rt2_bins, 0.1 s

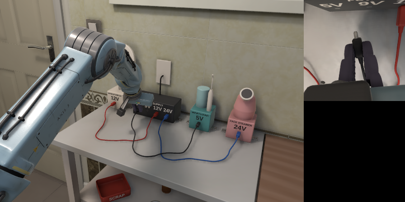R 778 100 67, 44 9 -89, 18 -98 -1, 11. Base. Camera -16 -365 522, 81 41 -42, 45 -89 2

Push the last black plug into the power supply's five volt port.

0 132 134 125 128 128 121 255 128 128 128
